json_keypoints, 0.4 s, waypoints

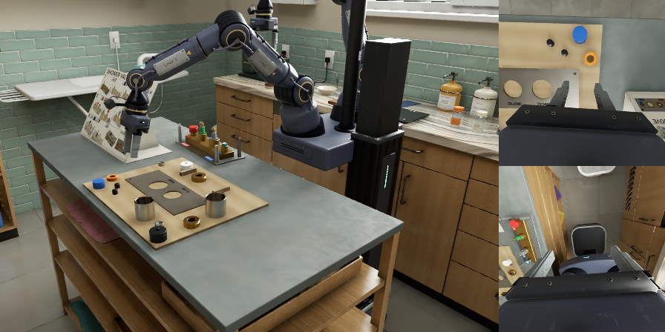R 371 70 346, 0 0 -100, 0 -100 0, 110. L 232 748 96, 1 23 -97, 100 -7 0, 49. Base. Camera -947 1272 563, 70 -60 -38, -65 -76 1
{"right": {"points": [370.9, 70.5, 466.4, 370.6, 135.4, 346.3, 370.6, 5.4, 346.5]}, "left": {"points": [230.7, 720.2, 212.8, 266.3, 745.5, 95.9, 197.7, 750.3, 96.2]}, "base": [0.0, 0.0, 0.000]}

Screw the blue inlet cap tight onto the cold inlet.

{"right": {"points": [371.1, 70.6, 466.3, 370.9, 135.5, 346.3, 370.8, 5.5, 346.4]}, "left": {"points": [224.7, 820.6, 197.7, 260.9, 853.6, 82.9, 192.3, 858.4, 83.2]}, "base": [0.1, 0.0, 0.000]}
